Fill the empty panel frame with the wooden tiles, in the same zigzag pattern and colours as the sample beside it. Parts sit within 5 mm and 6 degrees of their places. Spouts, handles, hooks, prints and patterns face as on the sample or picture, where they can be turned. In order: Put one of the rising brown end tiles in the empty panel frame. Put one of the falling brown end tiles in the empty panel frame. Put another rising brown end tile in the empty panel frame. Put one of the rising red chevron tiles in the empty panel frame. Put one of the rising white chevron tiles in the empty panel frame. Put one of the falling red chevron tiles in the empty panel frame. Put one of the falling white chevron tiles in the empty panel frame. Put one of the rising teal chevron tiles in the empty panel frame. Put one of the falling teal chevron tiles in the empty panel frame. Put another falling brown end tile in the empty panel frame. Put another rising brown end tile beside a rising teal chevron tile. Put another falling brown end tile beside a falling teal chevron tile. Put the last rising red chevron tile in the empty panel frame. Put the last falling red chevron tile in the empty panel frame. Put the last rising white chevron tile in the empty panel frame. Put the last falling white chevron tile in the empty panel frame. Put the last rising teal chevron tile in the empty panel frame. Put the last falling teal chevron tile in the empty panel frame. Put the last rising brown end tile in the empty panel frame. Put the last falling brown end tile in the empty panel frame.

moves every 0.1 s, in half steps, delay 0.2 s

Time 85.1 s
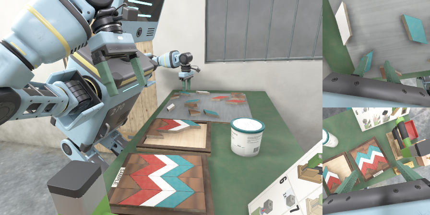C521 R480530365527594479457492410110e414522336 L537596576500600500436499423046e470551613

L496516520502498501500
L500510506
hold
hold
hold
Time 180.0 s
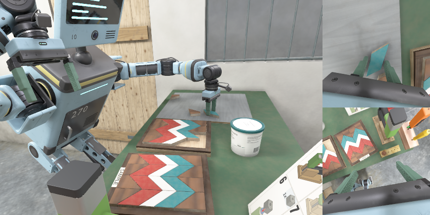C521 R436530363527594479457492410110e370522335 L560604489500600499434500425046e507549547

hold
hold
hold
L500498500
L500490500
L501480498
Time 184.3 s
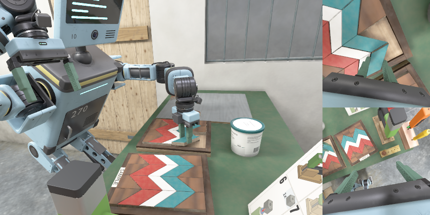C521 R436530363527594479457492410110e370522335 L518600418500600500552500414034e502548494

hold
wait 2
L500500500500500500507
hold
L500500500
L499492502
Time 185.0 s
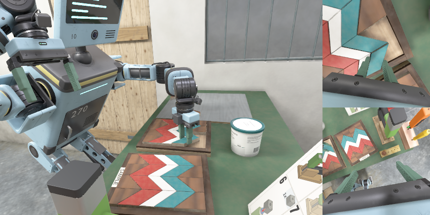C521 R436530363527594479457492410110e370522335 L518601418500600500552500414041e502548494

L500484506500498500524
L501478520500494500500
L500478539500490500500e516482541
L500484565500486500500e523486572
L501490589500486500500e527492595
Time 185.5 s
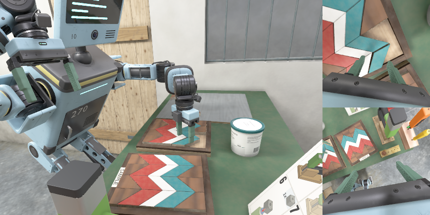C521 R436530363527594479457492410110e370522335 L518598420500600500553500415065e503547496

L500496601500486500500
L501498606500486500500
L500498608501486503500
L500500608501486503500e501498604
L500500608502486501500
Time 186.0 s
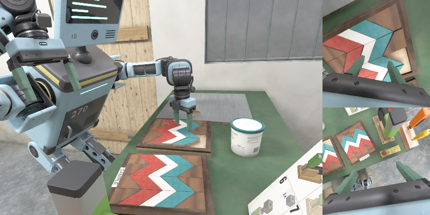C521 R436530363527594479457492410110e370522335 L518596443501600500564499423065e509545520

L500500608500486500500
L500500608500486500500
L500500608502486501500
L500500608502484501500e466496596
L500500608502484501500
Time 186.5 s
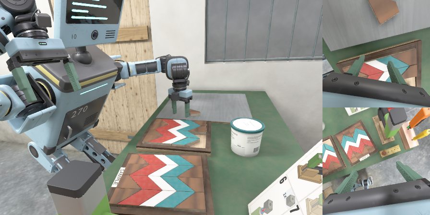C521 R436530363527594479457492410110e370522335 L518596469501600499573499431065e507546549

L500498608500486500500
L501500606500486500500
L500500608502486501500
L501500606502486501500
L500500608502486501500
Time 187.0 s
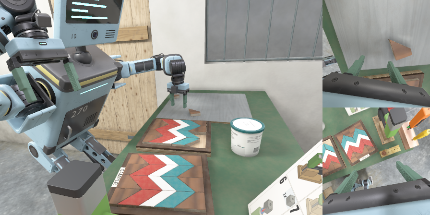C521 R436530363527594479457492410110e370522335 L518596502501600499582499443065e495546576

L499500610500486500500
L500500608500486500500
L501500606500486500500
L501500606502486501500
L500500608502486501500
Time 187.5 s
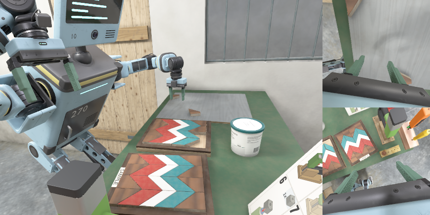C521 R436530363527594479457492410110e370522335 L518596531501600500589499455065e475547595

L500498608500486500500
L499500605500484500500e436506530
L500508597502484501500e445510523
L500514586502486501500
L500518565502488501500
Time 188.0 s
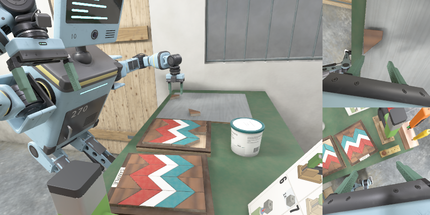C521 R436530363527594479457492410110e370522335 L518596560500600499594500467065e456547606

L499520540500492500500
L501514520501496498500
L501510509
hold
hold
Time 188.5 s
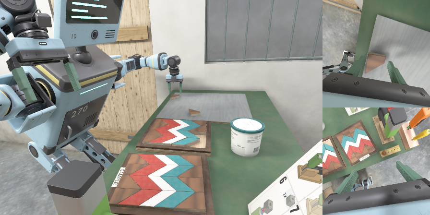C521 R436530363527594479457492410110e370522335 L518600575500600500597500476065e448548609

hold
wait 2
L499504497500498500500
L500506496
L500510496499498502500
L500512496
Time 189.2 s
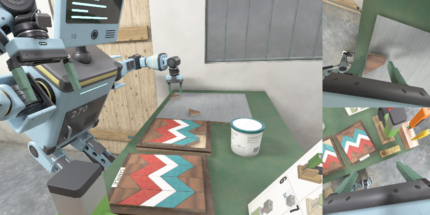C521 R436530363527594479457492410110e370522335 L518601575501600500597499477065e448548609

L501512498500498500500
L500512500
L500508500
hold
hold
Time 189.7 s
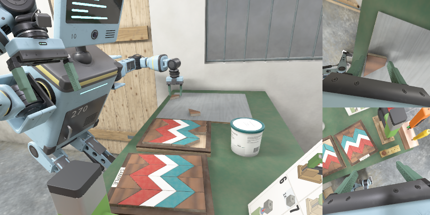C521 R436530363527594479457492410110e370522335 L518604574500600500598500478065e449547608

L500500500500500500485
hold
hold
hold
L500494500
L500484500
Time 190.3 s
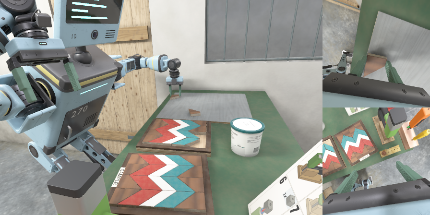C521 R436530363527594479457492410110e370522335 L518604574500600500598500478053e449547608

L501474498500502500500
L500468494500506500500
L503466477500514500500
L506472457500522500500
L509482435500528500500
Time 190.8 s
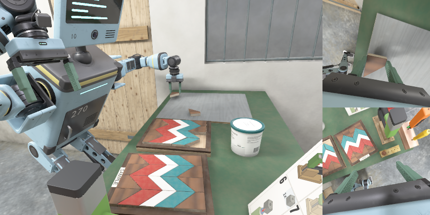C521 R436530363527594479457492410110e370522335 L518598573500600500597500475053e449547608

L513492413500530500500
L516496396500532500500
L515498392499530502500
L513500391499530502500
L515502394498530499500
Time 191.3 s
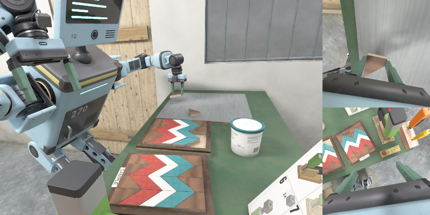C521 R436530363527594479457492410110e370522335 L521595551500600500587500450053e462547604

L515502394498530499500e575496448
L514500396500530500500e574492439
L515498394500530500500e572492434
L515500394500530500500
L515500394498530499500
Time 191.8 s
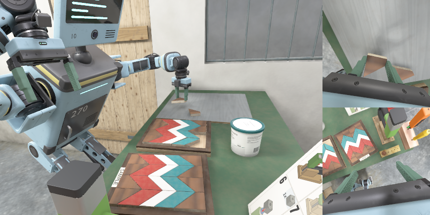C521 R436530363527594479457492410110e370521335 L525595523500600501569500428053e482546590

L515502394498530499500
L515500392498530499500
L515500394500530500500e549496410
L515500394500530500500e542492407
L515500394498530499500e535492402
